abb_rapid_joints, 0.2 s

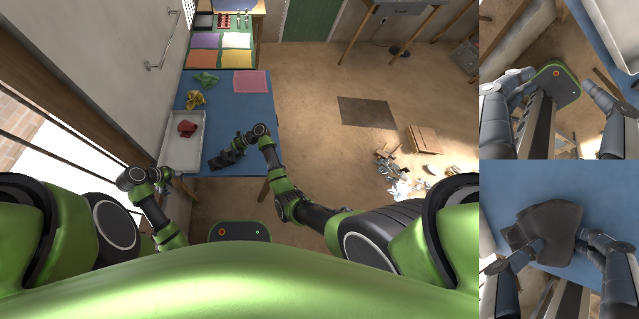R joints -14 15 80 61 -88 96, 518 43 785, -5 36 -93, 15 -92 -36, 42, tips 0 -30 145, 12 29 146, -12 29 146. L joints 36 -19 132 41 -102 112, 329 312 842, 0 0 -100, 71 -71 0, 65, tips 0 42 146, 12 -41 147, -12 -41 147. Torso joints 589. Base. Head 0 63. Camera 95 1 1575, 45 0 -89, 0 -100 0
T_ROB_R: MoveAbsJ [-14.4,14.6,80.1,60.9,-87.7,96.2], vmax, fine, tool0;
T_ROB_R: g_MoveTo 41.9;
T_ROB_R: Set_thumb [0.0,-30.0,144.6];
T_ROB_R: Set_index [11.5,29.0,146.0];
T_ROB_R: Set_middle [-11.5,29.0,145.9];
T_ROB_L: MoveAbsJ [35.6,-18.9,132.3,40.5,-101.9,112.4], vmax, fine, tool0;
T_ROB_L: g_MoveTo 65.2;
T_ROB_L: Set_thumb [0.0,41.5,145.8];
T_ROB_L: Set_index [11.5,-40.8,146.5];
T_ROB_L: Set_middle [-11.5,-40.7,146.9];
Set_torso [589.4];
Set_base [0.0,0.0,0.0];
Set_head [0.0,63.1];

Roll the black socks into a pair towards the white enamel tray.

T_ROB_R: MoveAbsJ [-14.4,14.4,79.7,61.6,-87.3,95.5], vmax, fine, tool0;
T_ROB_R: g_MoveTo 35.1;
T_ROB_R: Set_thumb [0.0,-26.1,144.6];
T_ROB_R: Set_index [11.5,25.1,146.0];
T_ROB_R: Set_middle [-11.5,26.4,146.0];
T_ROB_L: g_MoveTo 65.8;
T_ROB_L: Set_thumb [0.0,41.8,145.9];
T_ROB_L: Set_index [11.5,-41.2,146.5];
T_ROB_L: Set_middle [-11.5,-40.2,146.9];
Set_base [-0.1,0.0,0.0];
Set_head [0.1,63.0];
